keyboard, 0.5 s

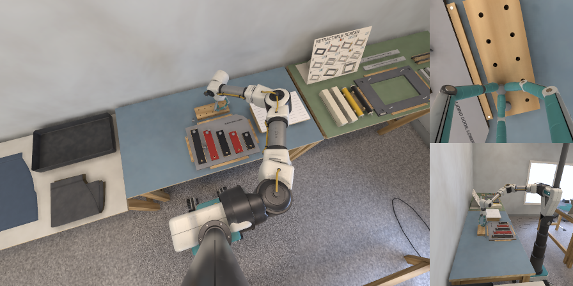R 26 1094 669, 0 100 0, 47 0 88, 12, tips 0 -12 198, 10 7 198, -11 6 198. Base. Camera 1140, 0 93 36, 100 0 0

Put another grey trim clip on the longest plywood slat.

> r18 s1 z13
